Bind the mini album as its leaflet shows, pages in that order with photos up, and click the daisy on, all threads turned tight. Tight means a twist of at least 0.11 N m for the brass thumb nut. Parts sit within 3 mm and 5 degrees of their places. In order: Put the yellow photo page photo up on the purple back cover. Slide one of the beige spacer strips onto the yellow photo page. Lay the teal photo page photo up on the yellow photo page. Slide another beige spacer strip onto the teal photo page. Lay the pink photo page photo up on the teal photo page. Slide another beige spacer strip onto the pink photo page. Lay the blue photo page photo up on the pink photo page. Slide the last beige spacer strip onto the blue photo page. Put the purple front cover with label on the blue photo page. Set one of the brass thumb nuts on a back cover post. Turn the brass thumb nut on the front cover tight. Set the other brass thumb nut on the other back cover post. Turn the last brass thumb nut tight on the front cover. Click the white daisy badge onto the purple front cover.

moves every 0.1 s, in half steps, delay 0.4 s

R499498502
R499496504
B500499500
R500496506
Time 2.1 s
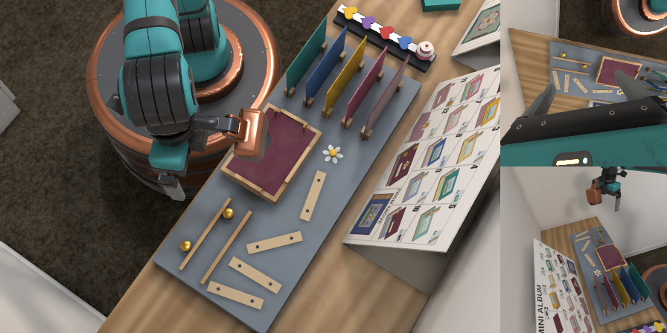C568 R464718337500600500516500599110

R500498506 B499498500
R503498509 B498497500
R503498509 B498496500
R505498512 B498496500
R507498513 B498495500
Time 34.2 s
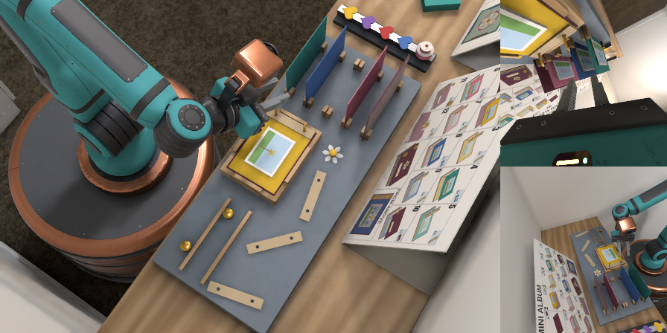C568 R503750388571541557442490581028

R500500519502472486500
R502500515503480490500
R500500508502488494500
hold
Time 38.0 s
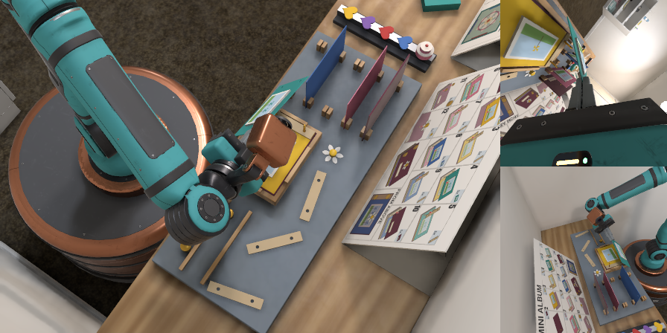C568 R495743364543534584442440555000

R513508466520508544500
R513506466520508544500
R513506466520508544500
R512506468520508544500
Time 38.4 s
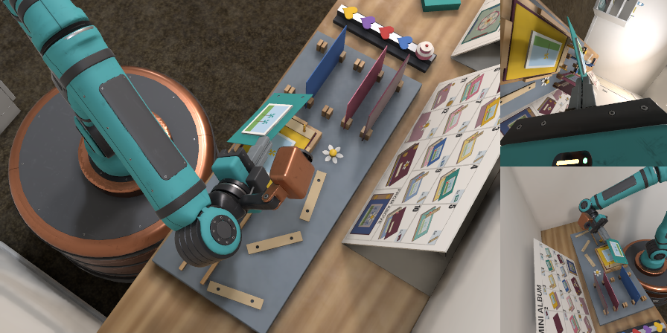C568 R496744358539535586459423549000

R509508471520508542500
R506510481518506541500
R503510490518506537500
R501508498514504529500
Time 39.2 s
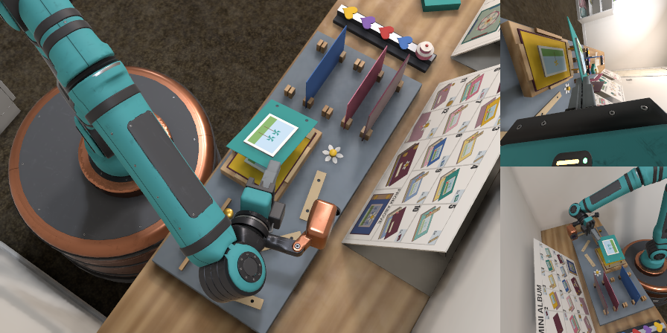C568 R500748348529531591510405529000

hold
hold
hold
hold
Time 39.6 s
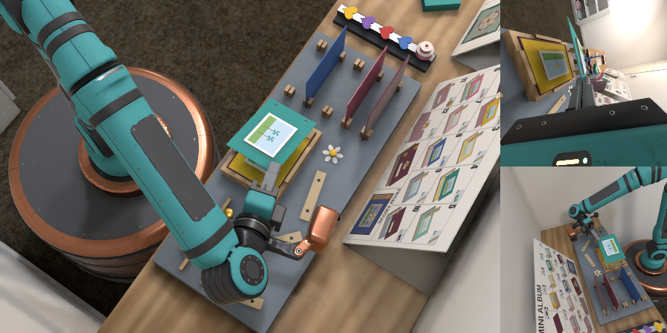C568 R500748347528530591517405526000

R499500504
R499502504
R496506505500498500500
R497510503
R497512503
R499512502
R499512502
R499512502
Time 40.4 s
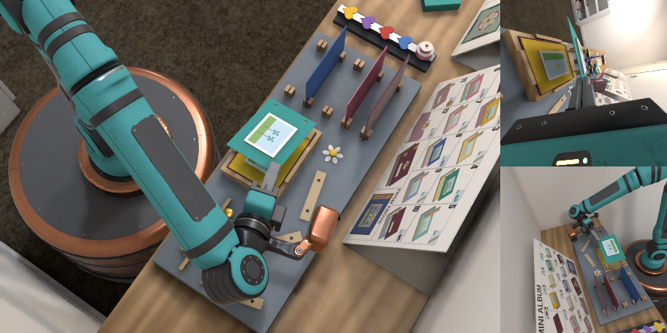C568 R500749348528530591517405526000

R497512501
R497512501
R497512501
R499512504
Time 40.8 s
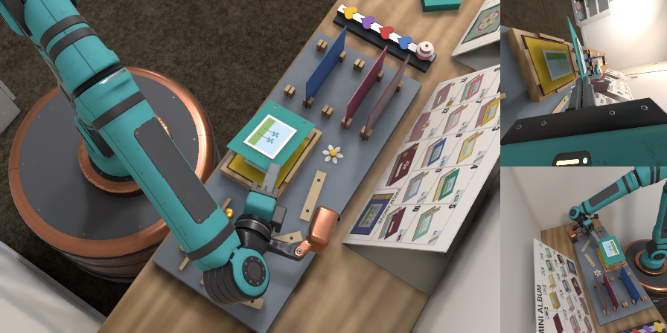C568 R500751348527530592517405526000

R499512504
R499512504
R497512501
R497512501
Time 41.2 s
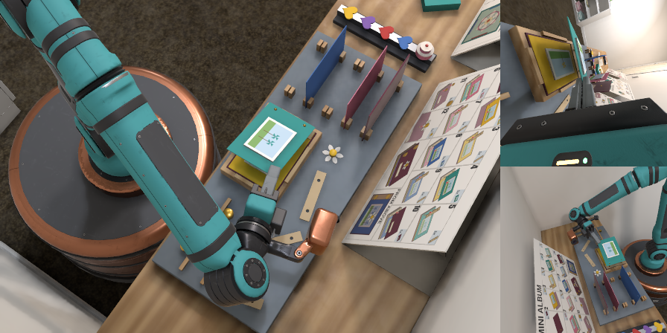C568 R500754348527530592517405526000

R497512501
R499512502
R499510502
hold
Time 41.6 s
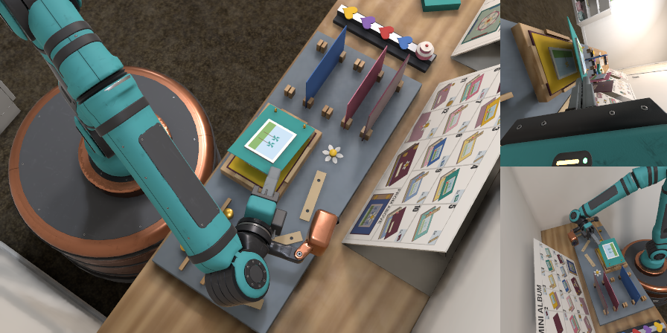C568 R500756348527530592517405526000

hold
hold
hold
R497498501500500500540
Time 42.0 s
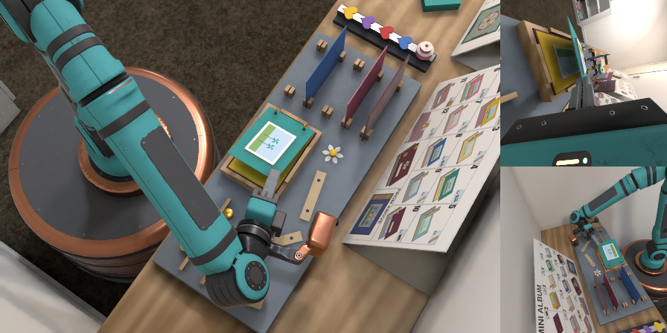C568 R500759348527530592517405526000

R497498501500500500540
R499498502498500499540
R499498504498500499540
R499498504498500499540
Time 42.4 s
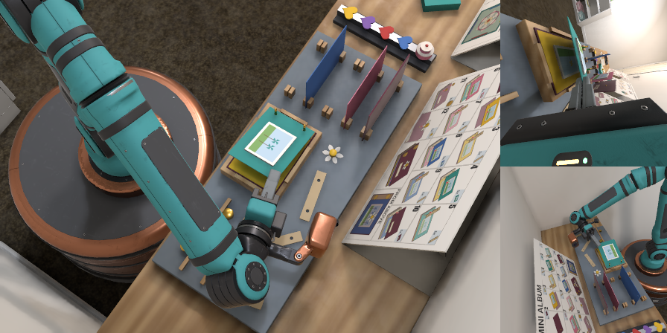C568 R500759348527530592517405526000

R499498502500500500540
R497498501500500500540
R497498501500500500520
hold
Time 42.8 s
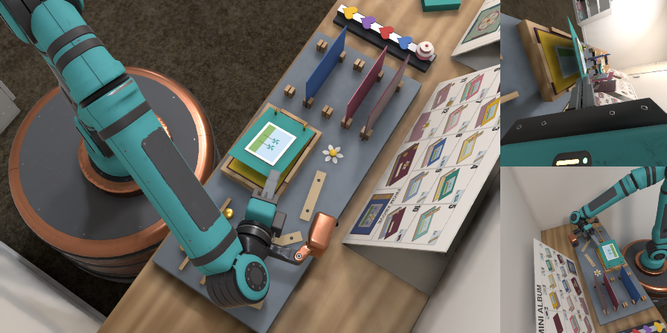C568 R500759348527530592517405526000

hold
hold
hold
R485496481
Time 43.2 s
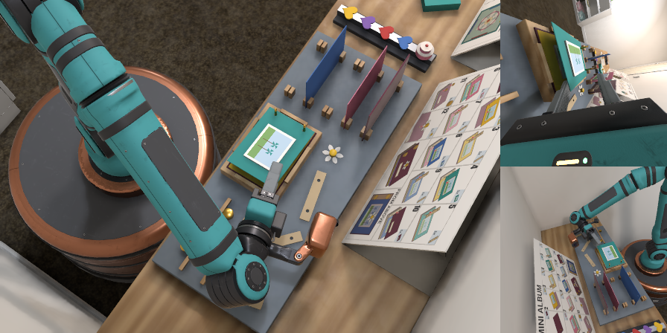C568 R500759348527530592517405526050

R473496458496502501500
R465498443485504500500
R466504441473506498497
R471508447461508496500
R472510447455510496497
R474510448453510498500
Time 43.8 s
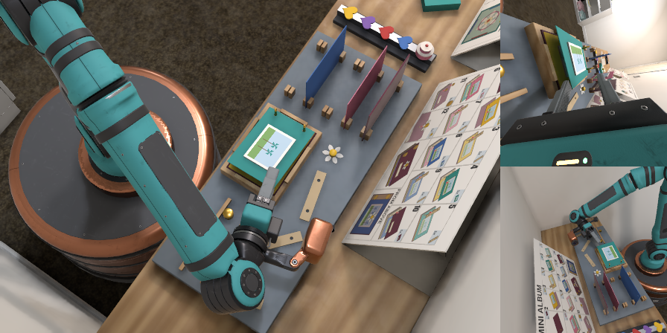C568 R498759345527530591517405526050

R474510448453510498500
R475510446453510498500
R475508446451510495497
R475508446451512495500
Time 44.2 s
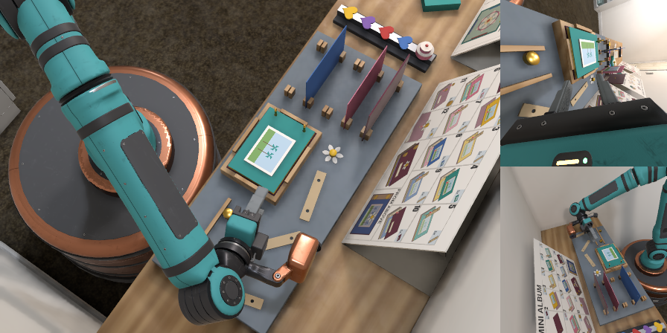C568 R492761334532548581517412545046

R475508446451512495500
R476508444453512498500
R474506444453510498493
R474506444453510498500
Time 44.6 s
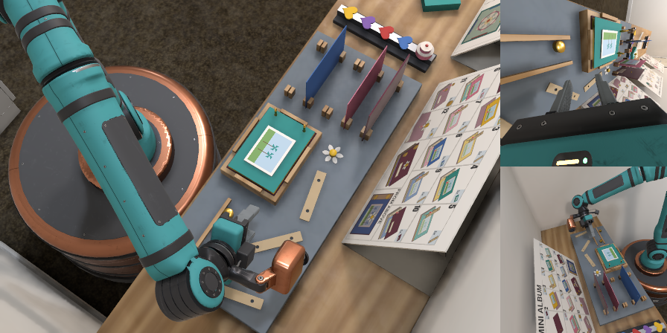C568 R488763325538567563519427566043

R474506444451510495500
R474504444451512495500
R474504442451512497500
R472502443451512497500
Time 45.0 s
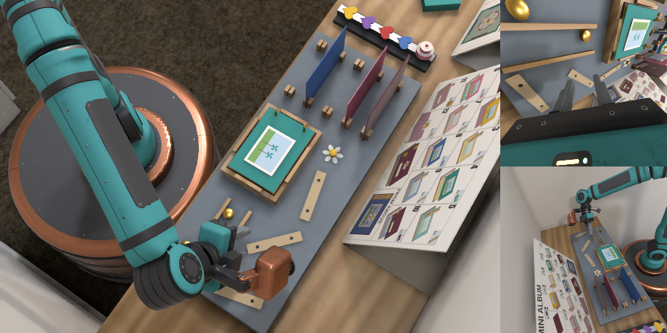C568 R484764315543581541523447581036

R474504444453512498500
R480506450455510496500
R490514457459510498500
R499518470467508498500
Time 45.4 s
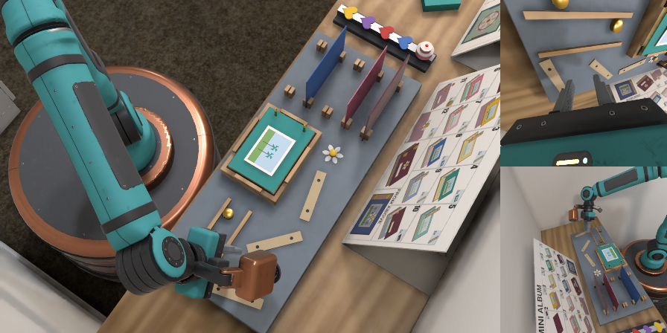C568 R480765305546588515527470591036

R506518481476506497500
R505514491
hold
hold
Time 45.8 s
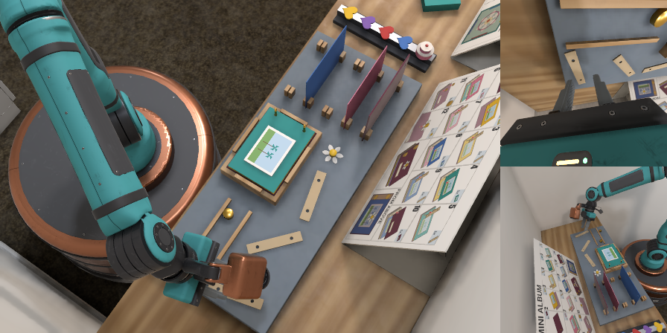C568 R477767297547587490533493594036

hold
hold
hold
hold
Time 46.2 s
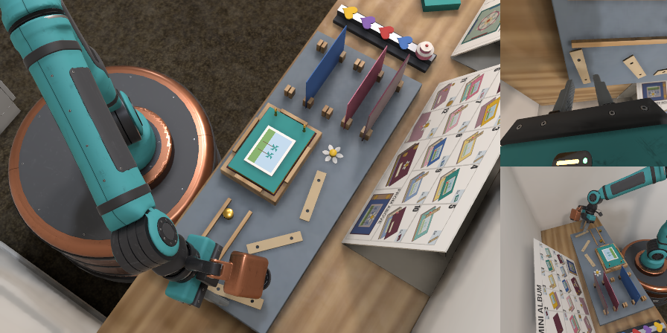C568 R478770295548586483534500594036

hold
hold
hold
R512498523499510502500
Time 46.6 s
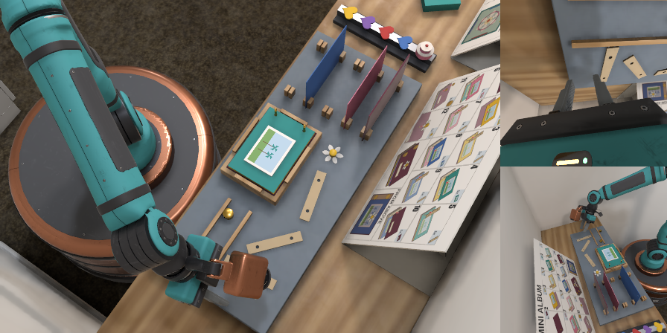C568 R478770295548586482534500594036

R525500541499518502500
R534498559499526502500
R535498561500528500500
R530498551500524500500
R522498538500518500500
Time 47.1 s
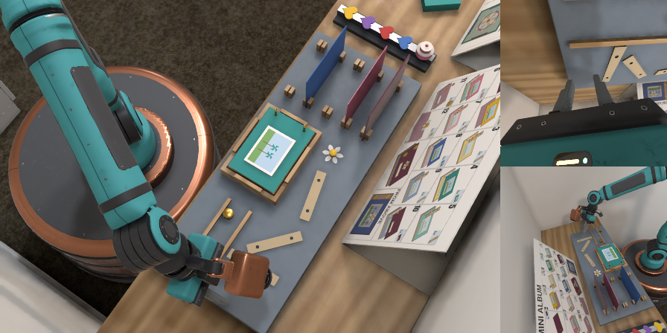C568 R479770296547586481537500593036

R512496523
hold
hold
hold
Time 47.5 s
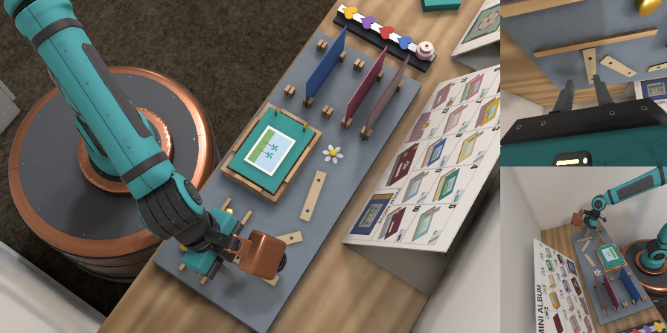C568 R485770305543587474550500586036

hold
R510514501500502500500
R519530500
R524538497
R518532495
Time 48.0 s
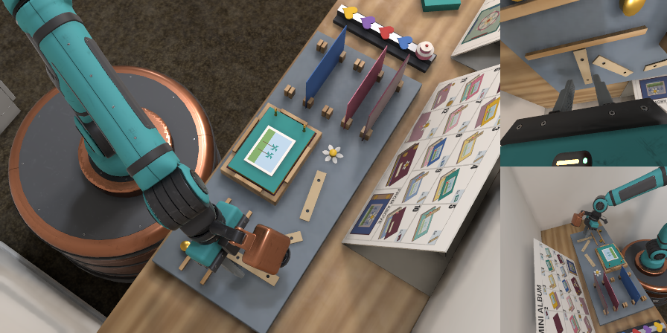C568 R486770307542587473553500585036

hold
R503506499
hold
R497498501501500498464
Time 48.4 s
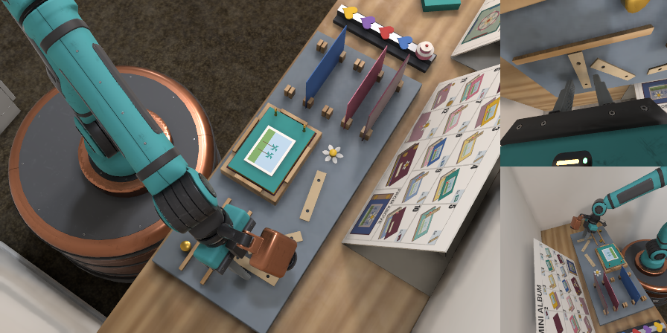C568 R489775307542587473554501584036

R497498501
hold
hold
hold
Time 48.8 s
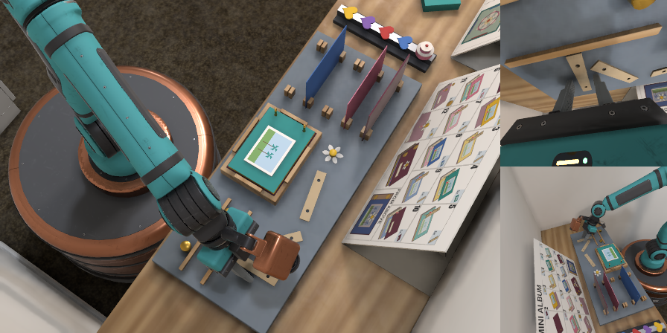C568 R490777306542587473554500584036

hold
R505480523
R512464550
R521452586
R527454613
R531460629500500500500
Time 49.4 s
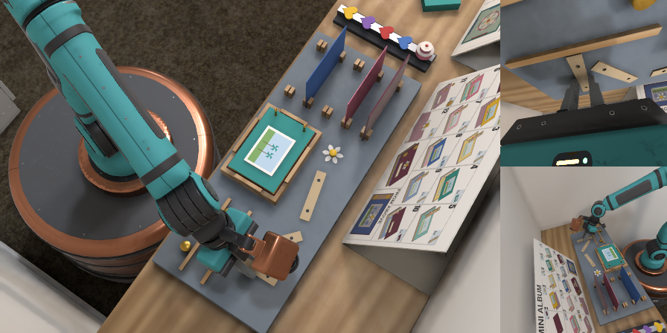C568 R490777306543586473554500584019

R534462634
R533462636
R533462636
R533462636503502499500
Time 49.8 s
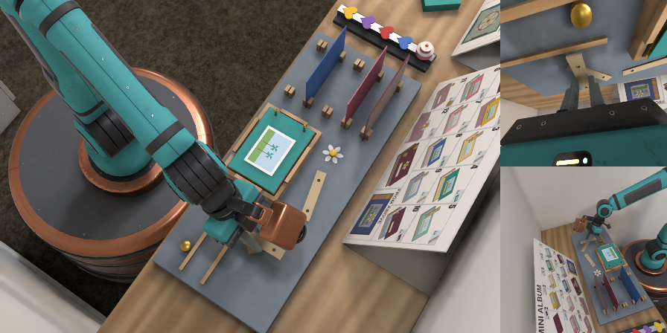C568 R493771317542586473554500584019

R533464636
R533464636
R534464634
R531468629
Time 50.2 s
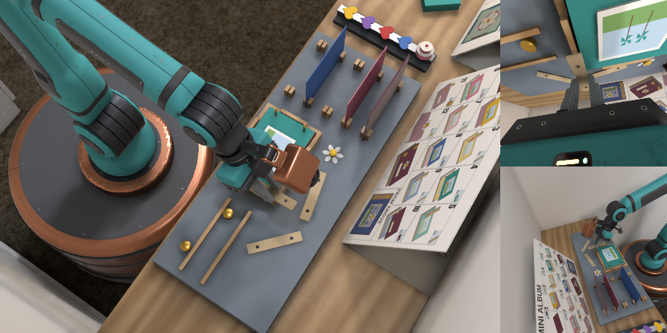C568 R500764342542586472554501584019

R529478616
R520498584
R512514550
R505518523
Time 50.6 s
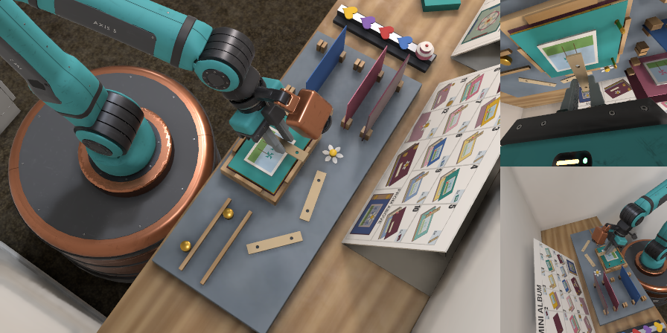C568 R506758364542586471555501583019

R501512509500500500500
hold
R497500501
hold
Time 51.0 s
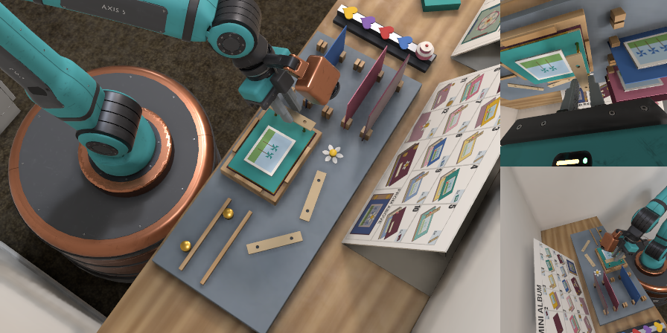C568 R509758378542586472555500583019

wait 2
R498500499
R498504499
R496510499
R496512499
R496512501
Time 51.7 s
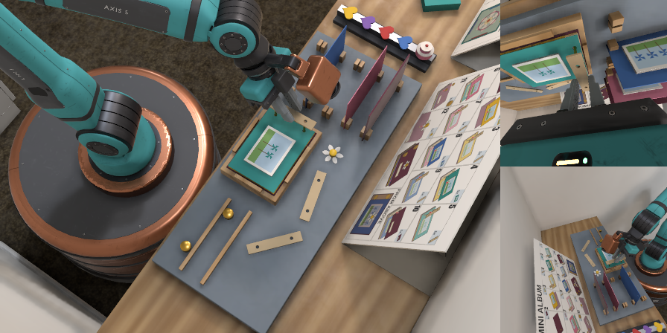C568 R509759378542586472555500583019

R497512501
R497512501
R498512499
R498512499
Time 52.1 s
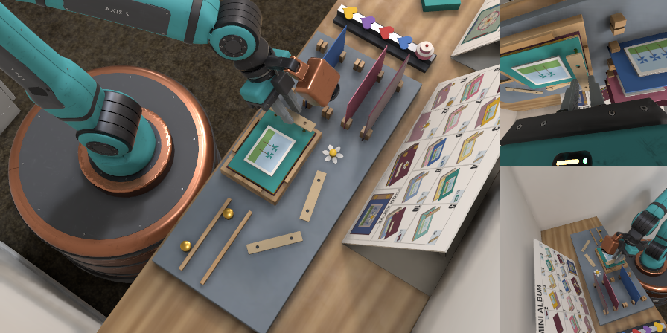C568 R509761378542586472555500583019

R498512499
R497512501
R497514501
R497514501
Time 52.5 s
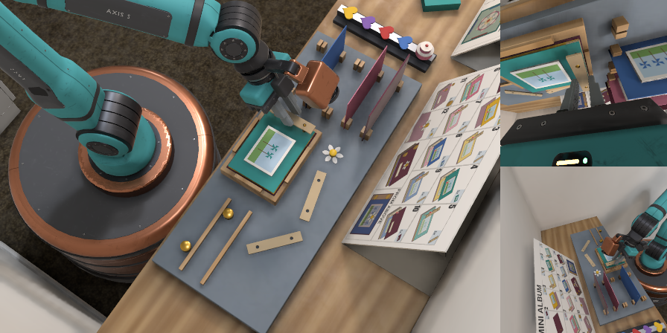C568 R509763378542586472555500583019

R498514499
R498512499
R498508499
hold
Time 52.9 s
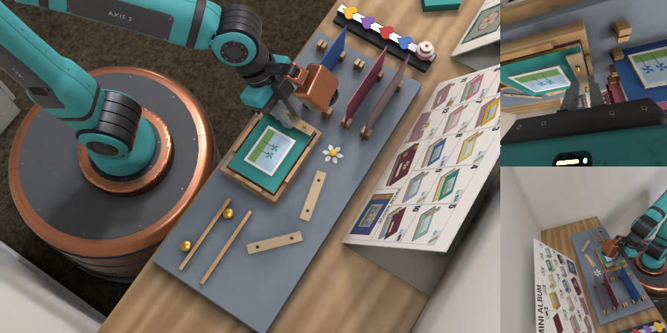C568 R509765378542586472555500583019

hold
hold
R497498501500500500510
hold
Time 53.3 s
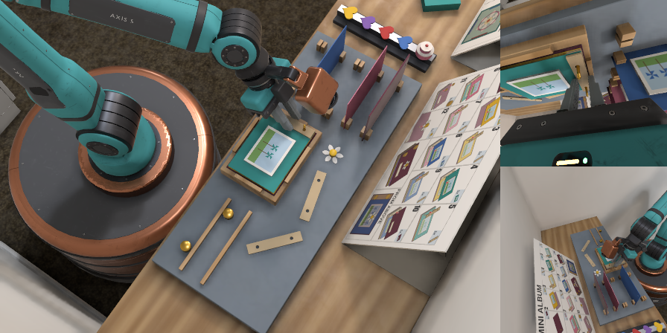C568 R509768378542586472555500583019

hold
hold
R500498500
hold
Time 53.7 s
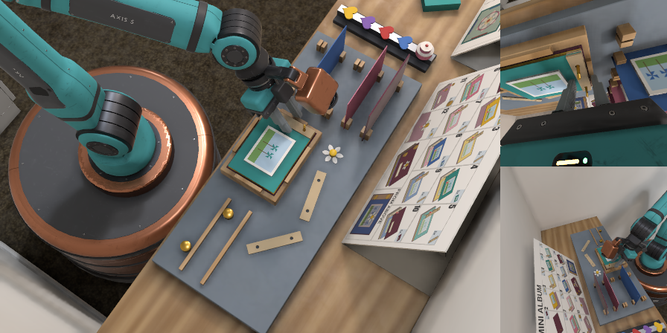C568 R509768378542586472555500583029

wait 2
R500470500501496498500
R505446497502492494500
R512442495504480489500
R519458493505470483500
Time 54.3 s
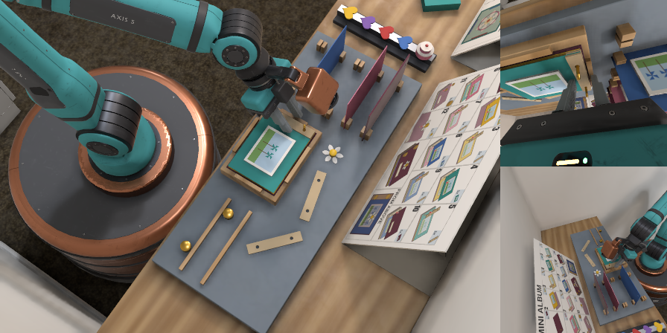C568 R509768378542586472555501583029

R524474491505462478500
R526482491505460476500
R524484491503460476500
R524484491503460476500
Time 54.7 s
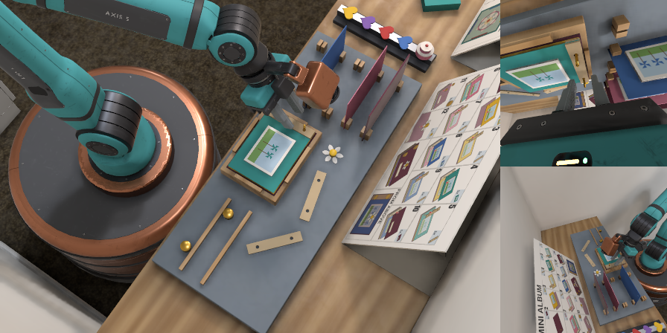C568 R510762378545586475551498586029

R524484491503460476500
R524484491503458476500
R524484491503458476500
R523484493503458476500
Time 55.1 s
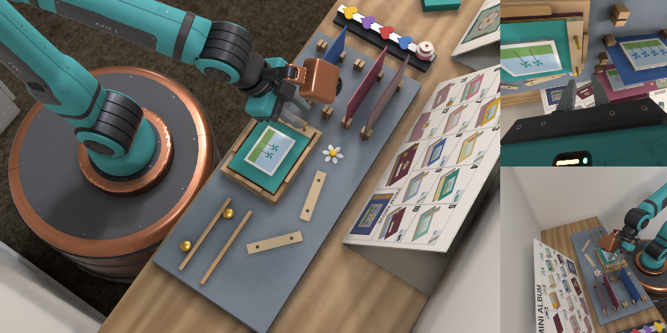C568 R514759377559580489530491595029

R521484492505458476500
R521484494506458475500
R521484492506458475500
R521482494504458474500
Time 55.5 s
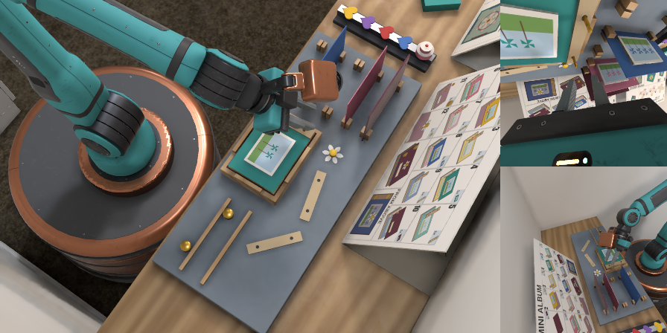C568 R519756375570571506505486599029

R519482491503458476500
R519482493505458476500
R517484493505458476500
R517484493505460476500
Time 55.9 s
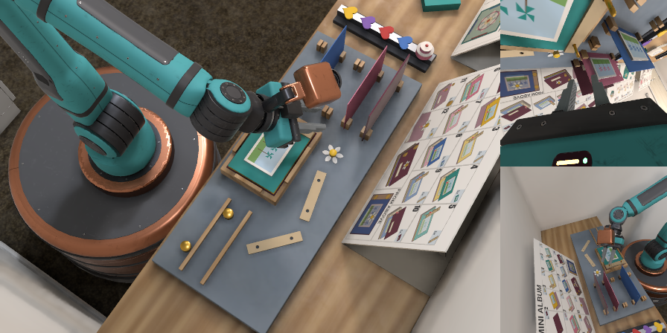C568 R522755374575562523483484597029

R515484492505460476500
R515484492505458476500
R516486497505458476500
R516488501505458476500
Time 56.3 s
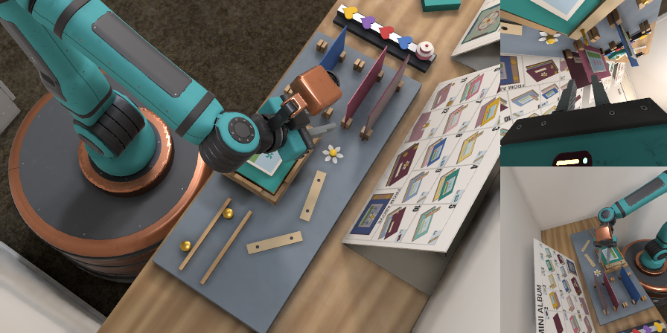C568 R526752372574549545455487588029

R515492511505460478500
R514496517504464480500
R510498520505472485500
R507500517503480490500
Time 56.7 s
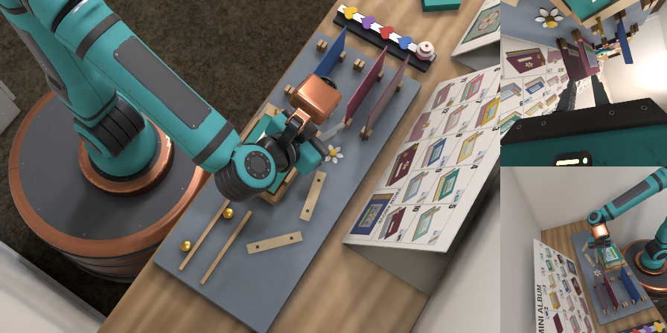C568 R529749371568538563434493575029

R505498512
hold
R499498504501498498500
hold
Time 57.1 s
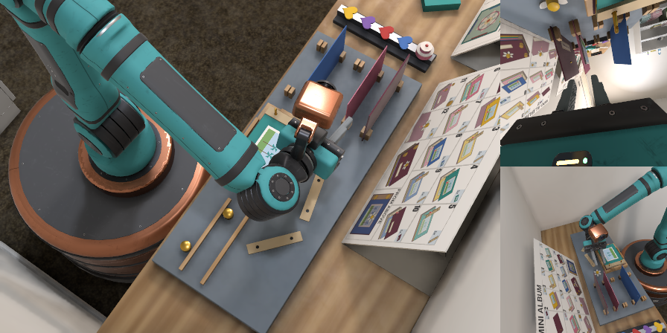C568 R531749372558530576421499561029

hold
hold
R507506517
R516514530
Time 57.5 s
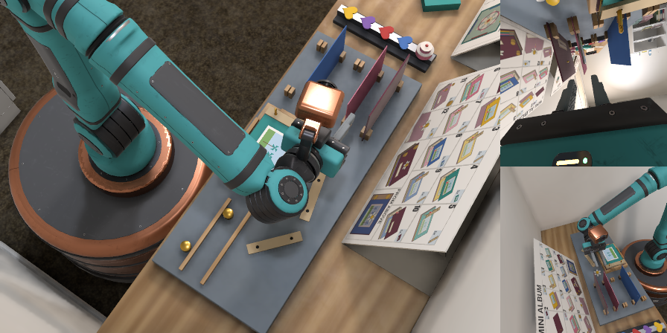C568 R532749374554528580417501555029

R521520540
R521520540
R519514533
R515510526
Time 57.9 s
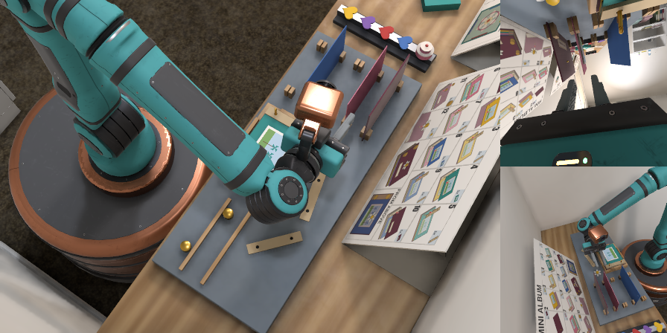C568 R532749374554527580417502555029

hold
hold
hold
R497498501500500500471
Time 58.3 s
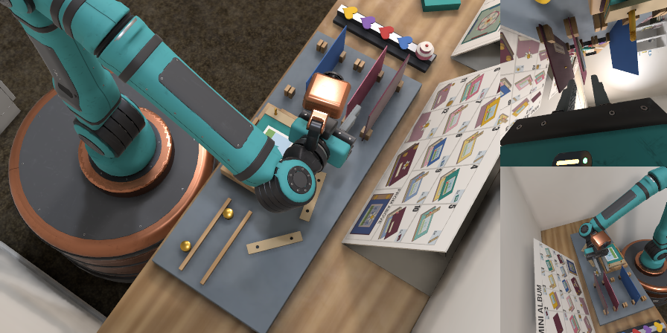C568 R536753381553527580417502555029

hold
hold
hold
hold
